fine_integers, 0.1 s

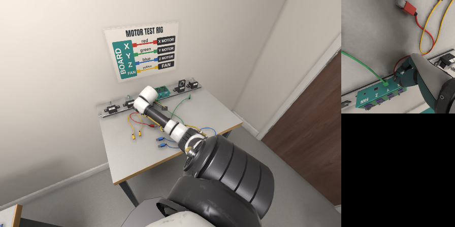R 497 -585 37, 34 -84 -43, 31 53 -79, 0, tips 16 36 125, 17 51 126, 6 45 63, -10 43 56, -22 42 51. Base. Head -58 45. Camera 49 -73 632, 35 -60 -71, -85 -53 3
49682,-58487,3736,1445,23232,-13212,0,1551,3561,12496,1717,5099,12553,622,4520,6267,-1044,4250,5584,-2215,4199,5060,0,0,0,-10111,7768

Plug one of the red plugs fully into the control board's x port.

50093,-58758,3827,1385,23178,-13191,0,1801,6264,11406,2113,2636,11325,624,4522,6255,-1044,4350,5584,-2160,4156,5083,-3,14,-1,-10100,7768
